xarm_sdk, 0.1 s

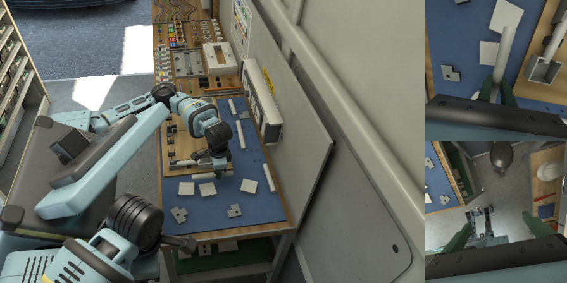R 331 -278 339, 0 0 -100, 0 -100 0, 110. L 540 157 82, 1 0 -100, -1 100 0, 19. Base. Camera 417 -559 1009, 10 69 -72, 99 -13 1
right.set_servo_cartesian([330.5, -278.2, 339.2, -180.0, 0.0, 0.0])
right.set_gripper_position(850)
left.set_servo_cartesian([539.5, 157.1, 82.3, -179.9, 0.4, -179.4])
left.set_gripper_position(143)
base.move(0.0, 0.0, 0.0)

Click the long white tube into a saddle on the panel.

right.set_servo_cartesian([330.5, -278.3, 339.3, -180.0, 0.0, 0.0])
left.set_servo_cartesian([530.5, 209.4, 83.9, -180.1, 0.1, -179.5])
left.set_gripper_position(73)
base.move(0.0, 0.1, 0.0)
